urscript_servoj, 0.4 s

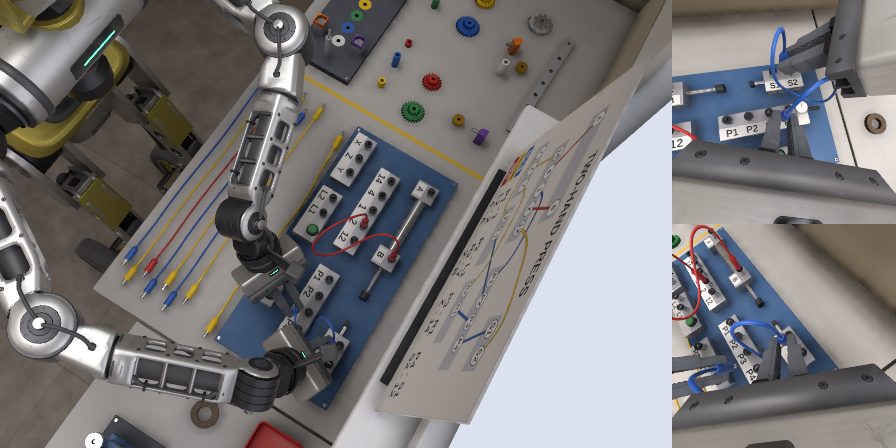R joints 83 35 -92 55 122 -56 -56, 636 -174 102, 28 58 -76, 90 -44 0, 11. L joints 92 -8 -105 69 62 -59 66, 549 -146 107, 57 -20 -80, -38 -92 -4, 11. Torso joints 338. Base. Camera 649 -335 1163, -10 32 -94, 86 50 8
servoj([1.4561, 0.6068, -1.6098, 0.9620, 2.1252, -0.9692, -0.9779]) # right
rq_move(230) # right
servoj([1.6143, -0.1348, -1.8381, 1.2081, 1.0896, -1.0280, 1.1583]) # left
rq_move(230) # left
set_torso([0.338])
set_base([0.000, 0.000, 0.0000])

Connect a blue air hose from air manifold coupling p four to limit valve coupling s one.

servoj([1.4381, 0.5409, -1.5999, 0.8791, 2.1231, -0.9708, -0.9984]) # right
rq_move(255) # right
servoj([1.5565, -0.1898, -1.8526, 1.0900, 1.0191, -0.9584, 1.1905]) # left
rq_move(255) # left
set_base([0.000, 0.000, 0.0003])
